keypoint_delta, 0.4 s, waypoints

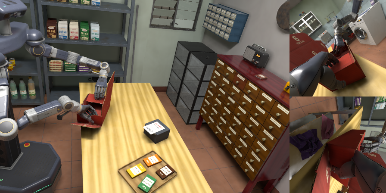R -200 879 1099, 76 65 -7, -11 24 97, 0, tips 22 39 124, 19 51 126, 6 47 123, -11 45 120, -27 49 110. L -212 836 1309, 0 92 -40, 1 40 92, 66, tips 15 -7 125, 21 -87 125, 4 -89 125, -13 -87 122, -27 -89 109. Base. Camera 1727, 8 51 86, 99 -15 0

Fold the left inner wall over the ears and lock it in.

R500503499501498501501498501t498523490i500484493m499492495r500500500l500501500 L499522474503495568495543564t500500500i500500500m500503501r500500500l500500500 B500500500
